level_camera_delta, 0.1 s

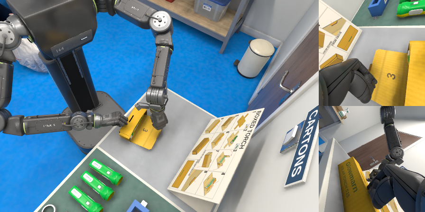R -90 847 433, 67 74 -8, 71 -61 36, 0, tips 18 37 67, 14 39 104, 5 37 63, -8 33 56, -18 33 50. L 40 863 441, -18 93 32, -45 -37 81, 0, tips 17 -37 68, 15 -39 104, 5 -36 62, -8 -34 56, -19 -32 50. Base. Camera 917, 6 84 53, 100 -8 0

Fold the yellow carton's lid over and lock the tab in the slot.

R500507499500500501500t500500500i502489494m500500500r500500500l500500500 L524504473498500499500t501499500i500499501m500500500r500500500l500500500 B500500500
